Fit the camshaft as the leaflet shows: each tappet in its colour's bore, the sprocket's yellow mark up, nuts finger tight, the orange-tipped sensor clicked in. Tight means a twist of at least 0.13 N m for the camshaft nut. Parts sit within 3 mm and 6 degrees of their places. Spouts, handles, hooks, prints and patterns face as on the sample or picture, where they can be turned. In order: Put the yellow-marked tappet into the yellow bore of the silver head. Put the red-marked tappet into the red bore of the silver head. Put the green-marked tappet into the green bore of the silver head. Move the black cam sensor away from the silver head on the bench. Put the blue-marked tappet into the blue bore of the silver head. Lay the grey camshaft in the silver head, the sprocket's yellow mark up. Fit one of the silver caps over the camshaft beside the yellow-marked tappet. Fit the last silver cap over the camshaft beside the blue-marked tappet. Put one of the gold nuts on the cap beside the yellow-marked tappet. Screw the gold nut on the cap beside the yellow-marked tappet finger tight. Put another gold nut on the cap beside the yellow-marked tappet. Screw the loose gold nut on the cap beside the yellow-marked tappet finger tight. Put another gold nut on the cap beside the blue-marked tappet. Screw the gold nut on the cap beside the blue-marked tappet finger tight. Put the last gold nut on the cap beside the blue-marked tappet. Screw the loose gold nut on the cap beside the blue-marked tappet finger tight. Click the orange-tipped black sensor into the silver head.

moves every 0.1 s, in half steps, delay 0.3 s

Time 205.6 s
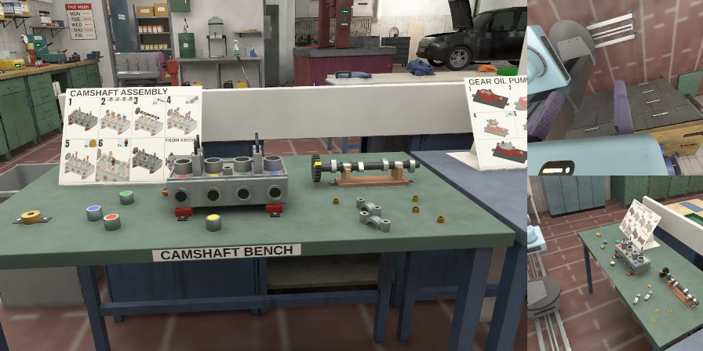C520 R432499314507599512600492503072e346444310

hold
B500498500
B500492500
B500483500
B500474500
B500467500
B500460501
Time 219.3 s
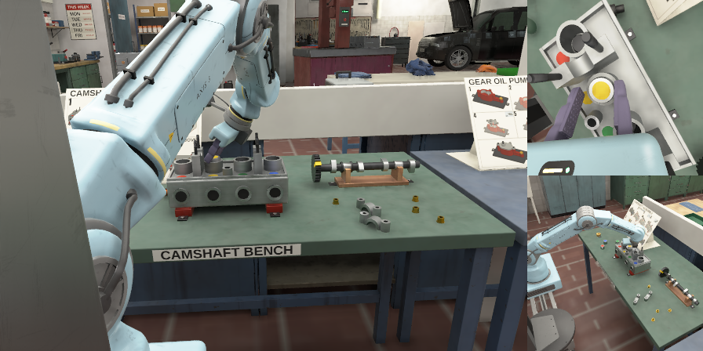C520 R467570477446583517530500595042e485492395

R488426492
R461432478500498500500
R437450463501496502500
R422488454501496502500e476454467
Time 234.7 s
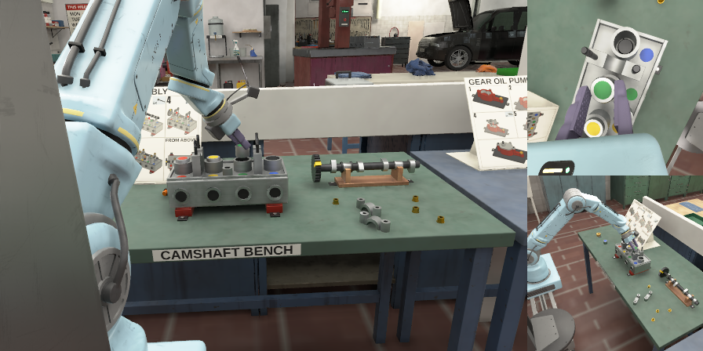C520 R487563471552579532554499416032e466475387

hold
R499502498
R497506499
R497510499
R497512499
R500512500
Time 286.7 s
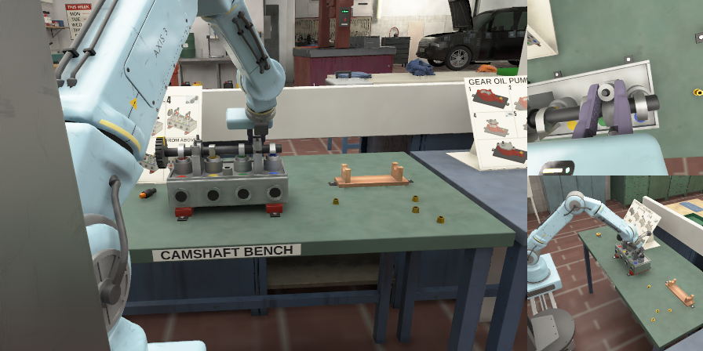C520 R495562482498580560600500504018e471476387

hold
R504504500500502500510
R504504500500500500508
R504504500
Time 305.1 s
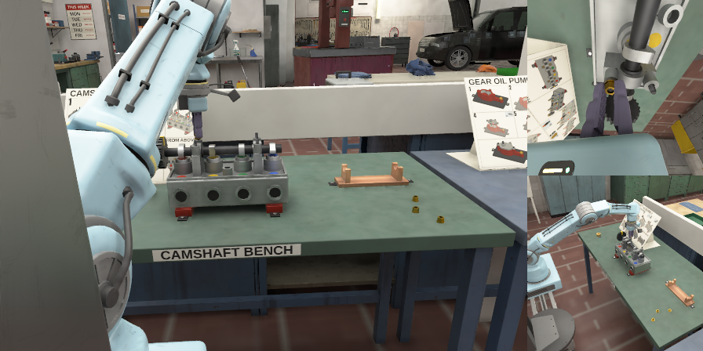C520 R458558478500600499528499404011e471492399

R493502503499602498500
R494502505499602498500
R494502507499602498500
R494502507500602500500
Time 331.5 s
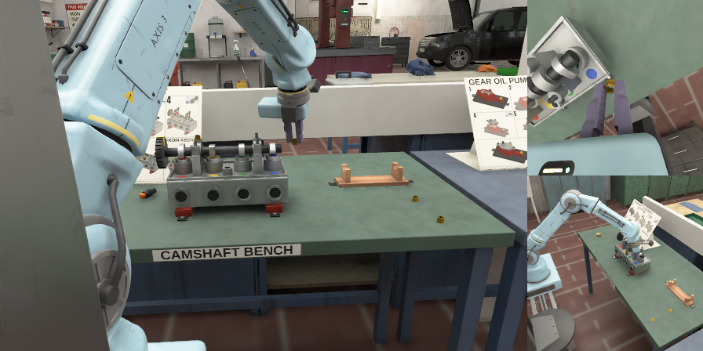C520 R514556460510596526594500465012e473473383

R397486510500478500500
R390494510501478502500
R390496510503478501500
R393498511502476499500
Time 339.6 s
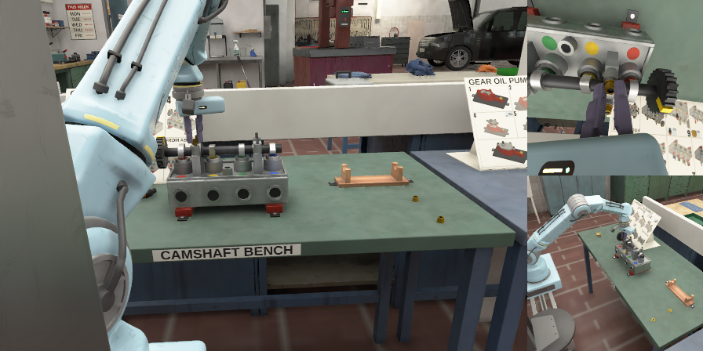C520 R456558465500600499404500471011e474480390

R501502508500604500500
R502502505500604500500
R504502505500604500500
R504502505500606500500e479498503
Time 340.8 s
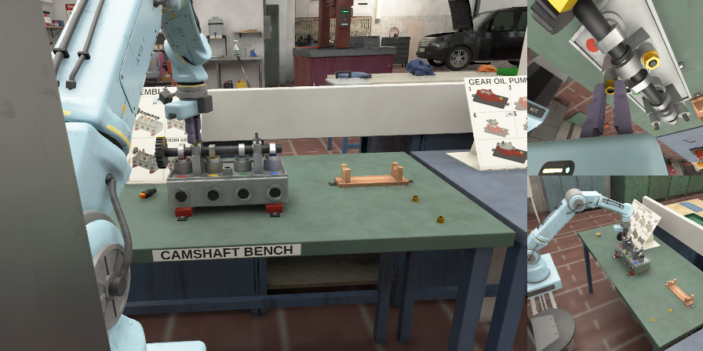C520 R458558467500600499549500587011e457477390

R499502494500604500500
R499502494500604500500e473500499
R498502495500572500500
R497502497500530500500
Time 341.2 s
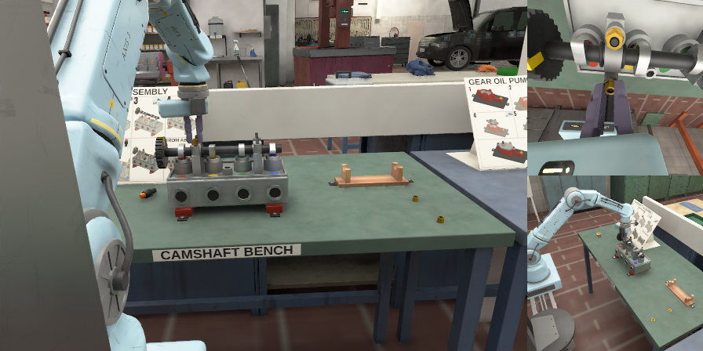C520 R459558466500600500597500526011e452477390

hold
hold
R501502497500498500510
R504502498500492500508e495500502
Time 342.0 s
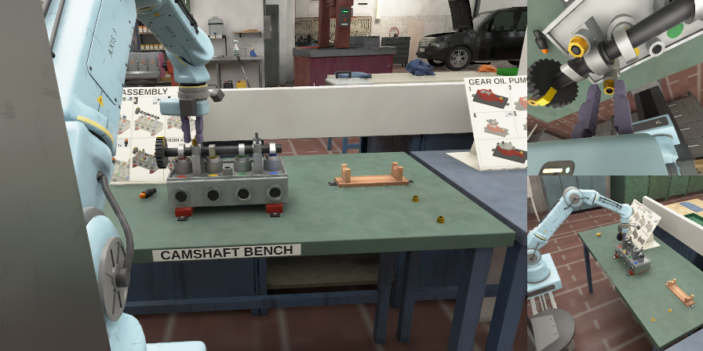C520 R460558465500600500597499475019e447477390

R495498509500398500500
R495500509500398500500
R494500505500396500500
R493500503500396500500e530506504
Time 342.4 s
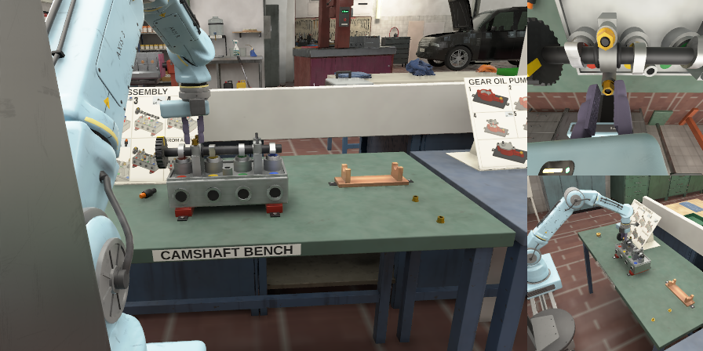C520 R460558466500600500593500536019e451477390

R493500503499398498500e530506504
R493500503499396498500e523506503
R491500500498396501500
R492500497498396501500
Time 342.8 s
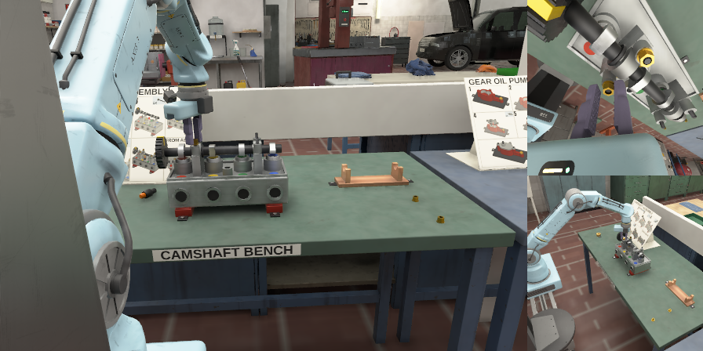C520 R458558468500600500541500591019e457478391

R494500496500398500500
R491502495500396500500
R493500494500396500500
R497500493500398500500
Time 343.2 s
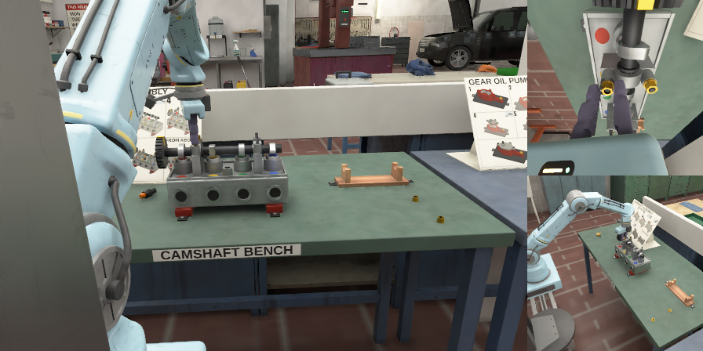C520 R457558468501600499464501593019e462479391

R499500492500398500500e530502498
R499500492500396500500
R501500493500396500500
R500500491500398500500
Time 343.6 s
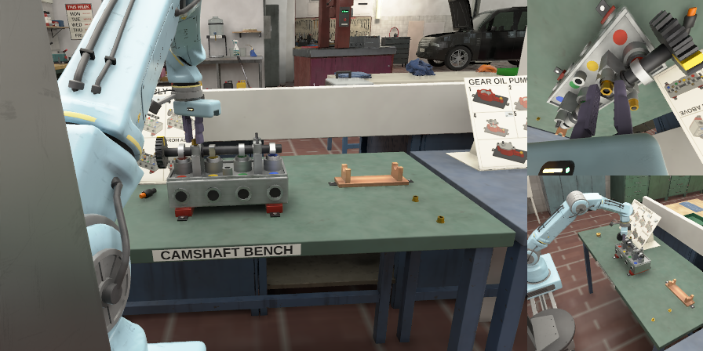C520 R455558466501600499409501541019e466479391

R503500492498396501500
R506500493500398500500
R506500495500398500500e530506498
R508500494500396500500e530510499
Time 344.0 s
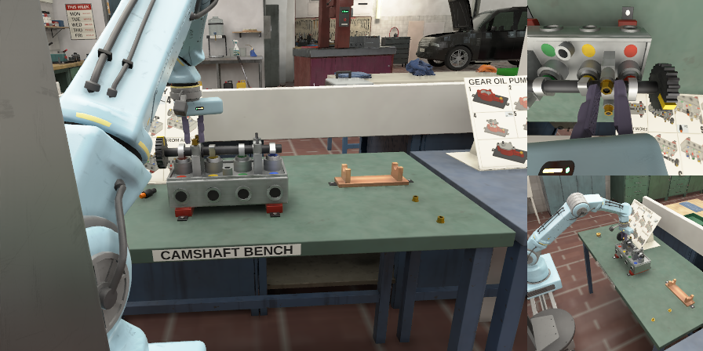C520 R455558465501600499407500464019e472479390

R510502498500398500500e528510498
R508500499500398500500e524510500
R507498501500398500500e522510501
R509500500500400500500
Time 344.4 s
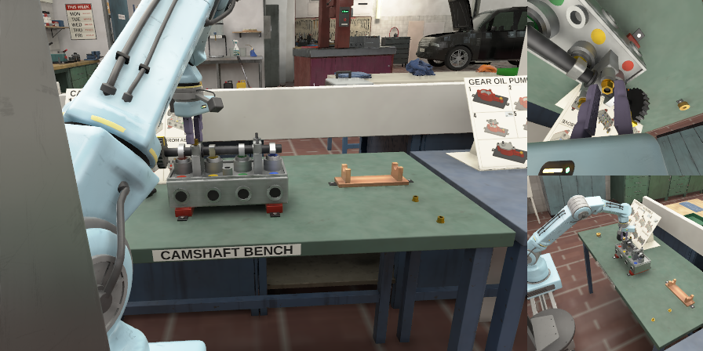C520 R457558463501600499460500408019e478481389

R508500503498402501500
R506500504498402501500
R505502506500402500500e522520505
R505500506500402500500e540538510
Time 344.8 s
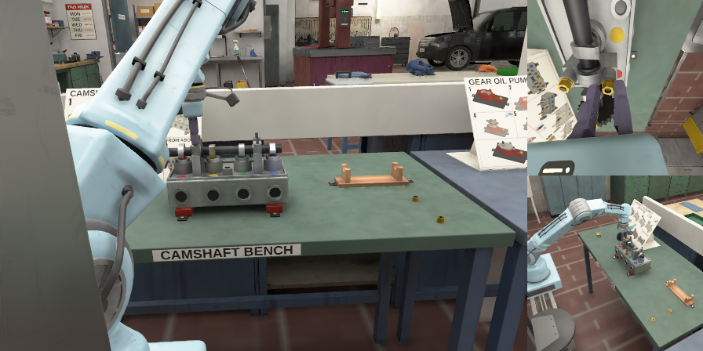C520 R458558463501600500535499406019e483483389

R505500506500418500500e543544511
R503500503500456500500e523526507
hold
R500500500
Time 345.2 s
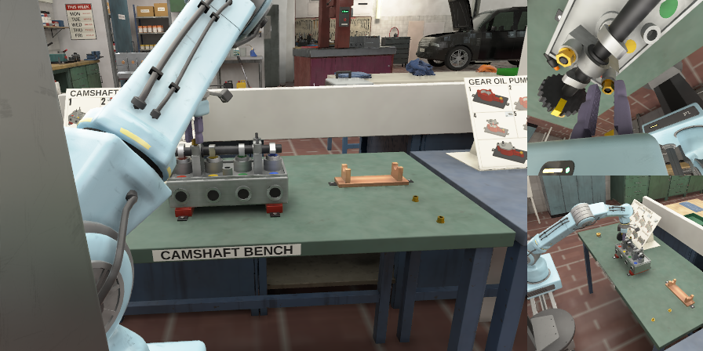C520 R459558464501600499590499455019e488488391

hold
R498500501500500500487
R495500502
R494500501500516500500
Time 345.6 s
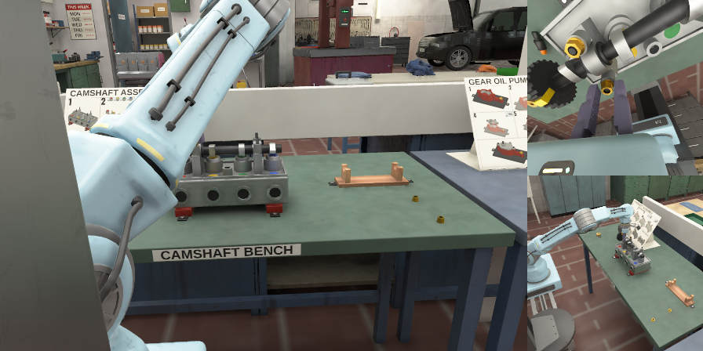C520 R460558465501600500596499474019e491492392

R497500497500554500500e480478496
R497500497500586500500e464464492
R497500497500598500500
R497500497500600500500
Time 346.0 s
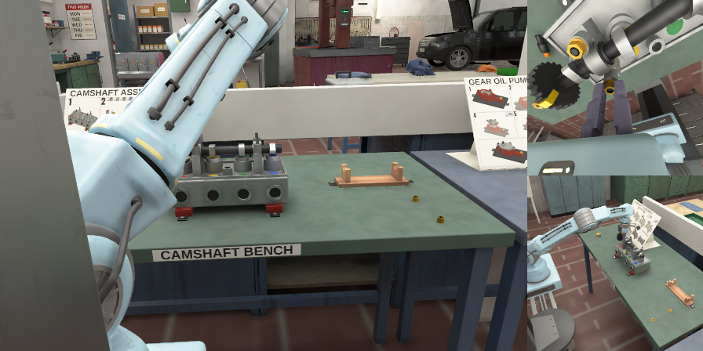C520 R459558465501600500593499464012e491491392

R495500498500598500500
R495500498500598500500
R494500501500600500500
R494500501500600500500
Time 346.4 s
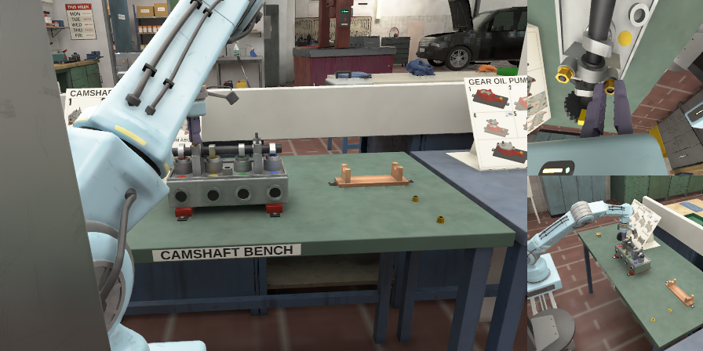C520 R458558464501600499545499411011e485486391

R495500502502600499500e483492501
R495500502502602499500
R495500504500604500500
R495500504500604500500
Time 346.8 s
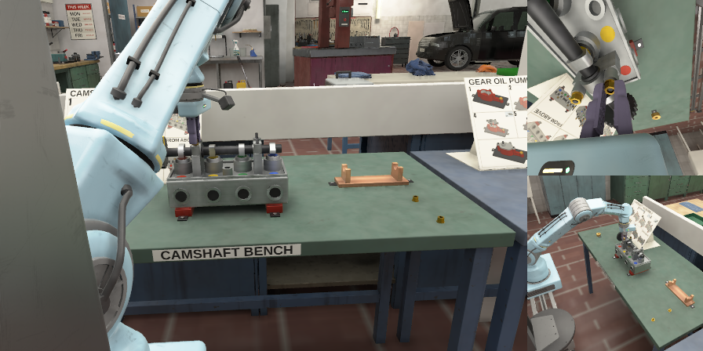C520 R457558464500600499472499404011e480483390

R496500506500602500500
R496500506499604498500e479496503
R499500507501602497500
R499500507500604500500
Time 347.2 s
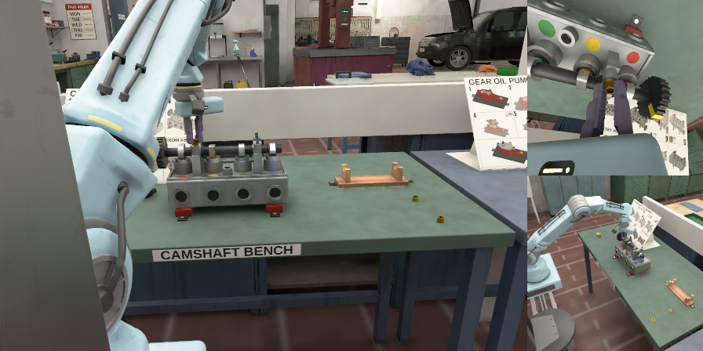C520 R456558465500600499412500452011e476481390

R501500506500604500500
R501500506500604500500
R502500505500604500500
R502500505502604499500e481498502
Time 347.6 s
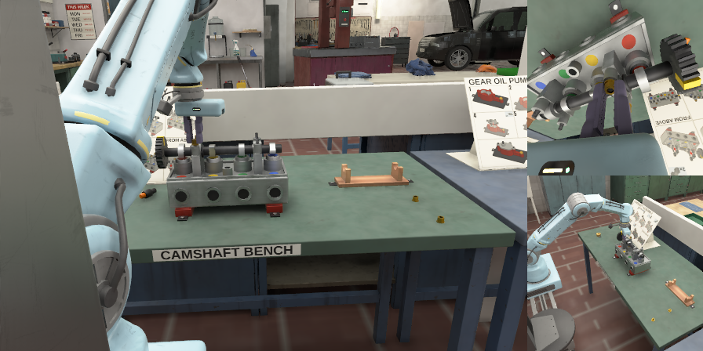C520 R456558466500600499402501519011e471480391

R503500503502604499500
R503502503500604500500
R503502503500604500500
R504502500500604500500
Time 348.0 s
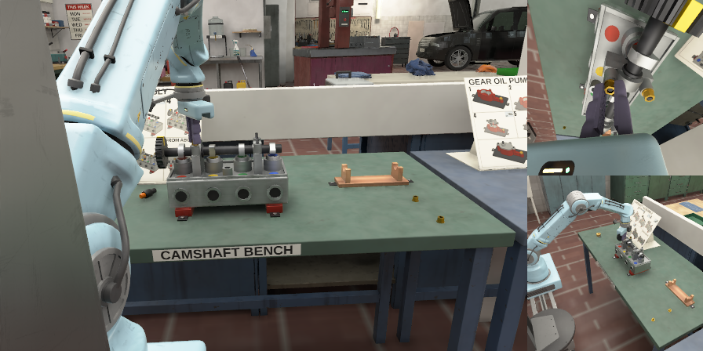C520 R457558467501600499452501588011e466479391

R504502500500604500500
R504502498500604500500e479496498
R503502497500604500500
R501502497500604500500
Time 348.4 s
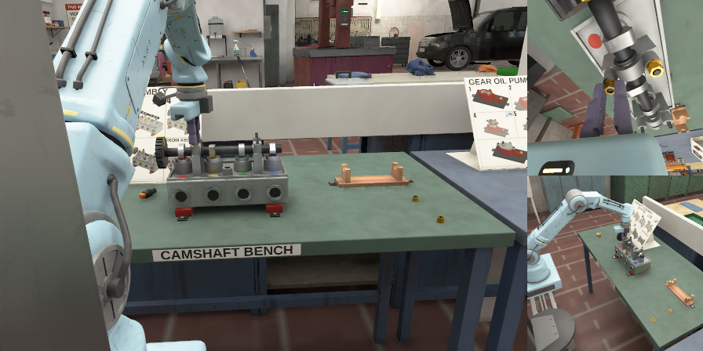C520 R458558467501600499529501596011e460478391

R500502496500602500500
R500502496500604500500
R498502496500604500500e475498498
R498502496500598500500
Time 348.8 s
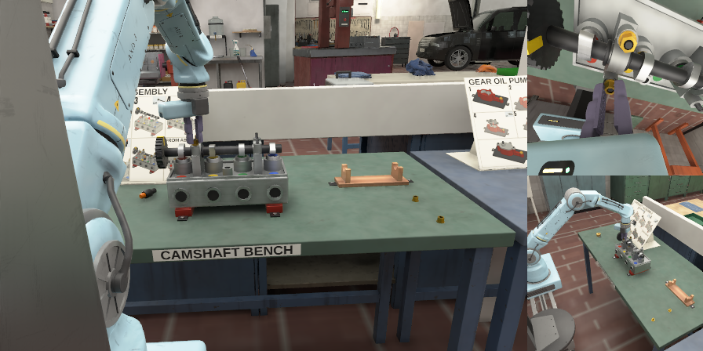C520 R459558466500600499589500546011e455477391

R497502497500564500500
hold
hold
hold
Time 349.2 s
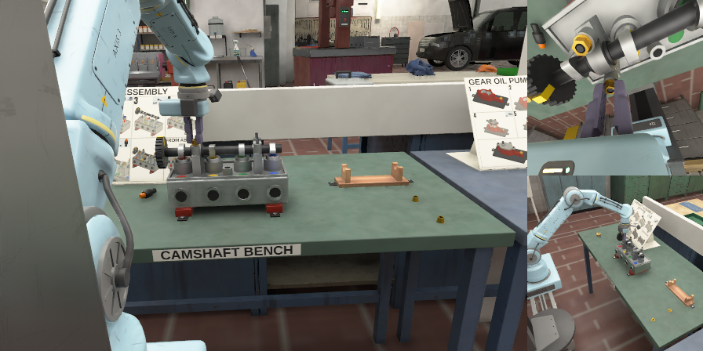C520 R459558465500600499597499475011e449477390

R500502500500498500510
R504502498500494500508e496502500
R505502502500464500500e499504503
R502500505500432500500
R501500508500416500500
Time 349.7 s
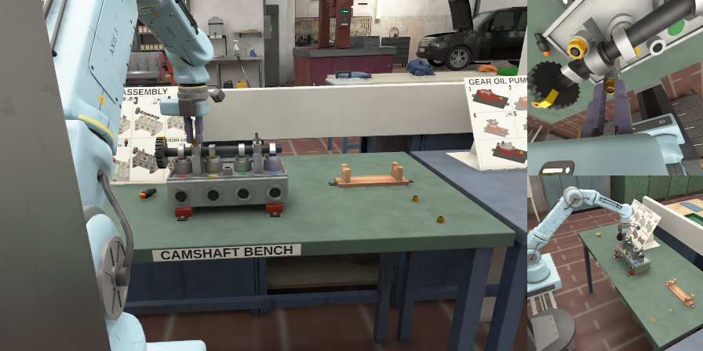C520 R459558465500600499596499471011e448476390

R499500507500404500500
R497500508500398500500
R497498508500398500500
R496500506500398500500
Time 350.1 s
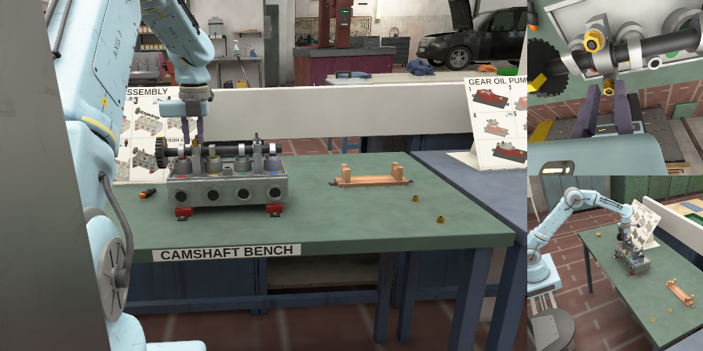C520 R460558466500600499599500513019e450477390

R494500505500396500500e529504502
R493500503500396500500e529506502
R492500501500396500500e525504502
R491500500500398500500e522504501
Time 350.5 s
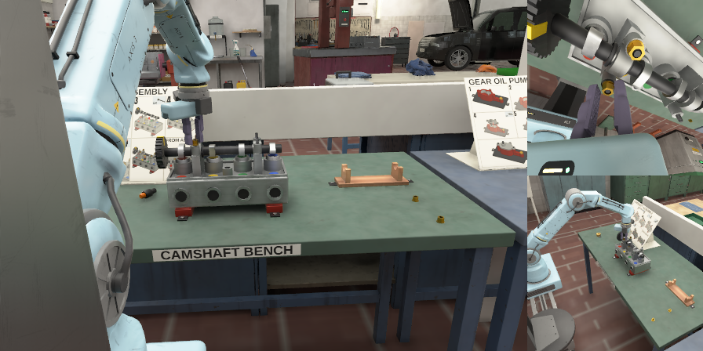C520 R459558467500600499561500579019e455478391

R491500500499398498500e522504501
R492502497499396498500
R493500494498396501500
R495500494498396501500
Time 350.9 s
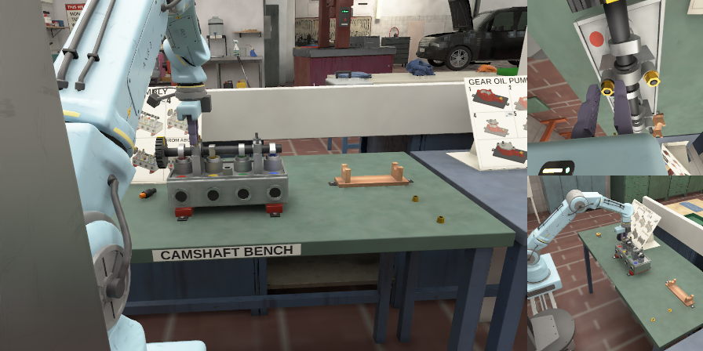C520 R457558468500600500488500599019e461479391

R495500494500398500500
R497500493500398500500
R499500492500398500500
R500500491500398500500
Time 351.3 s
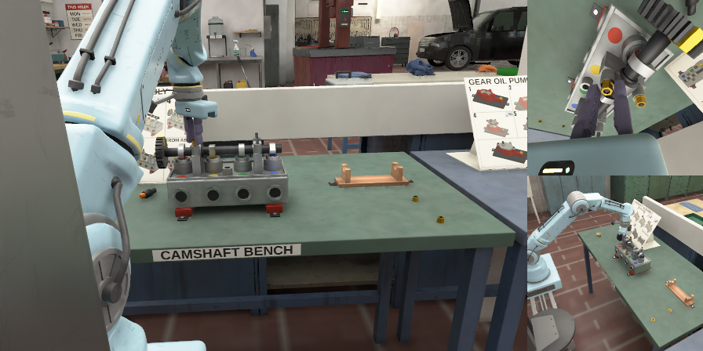C520 R456558467501600499421501561019e466480391

R500500491500396500500e531504495
R503500492500398500500
R506500493498396501500
R506500493498396501500
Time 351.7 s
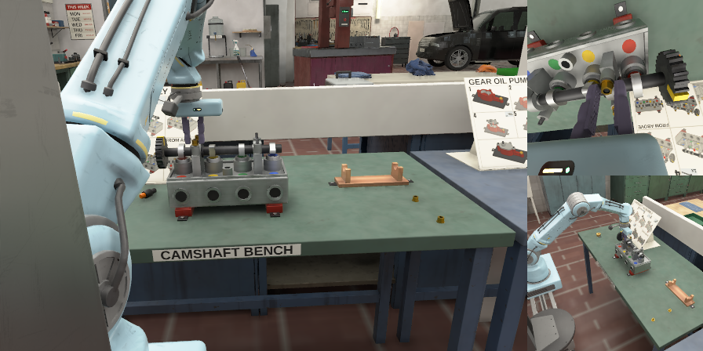C520 R455558465501600499401501487019e470479390

R506500495500398500500
R509500496500398500500
R508500499500396500500e530512499
R509500500500398500500
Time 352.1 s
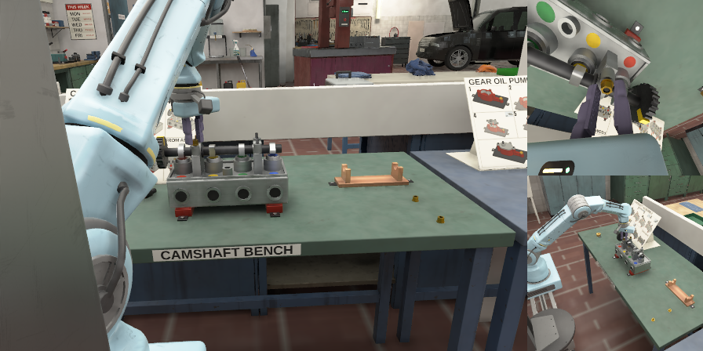C520 R456558464501600499439500421019e476481390

R510500502498400501500
R508500503498402501500
R509500505501402502500
R506500504501402502500e524518504
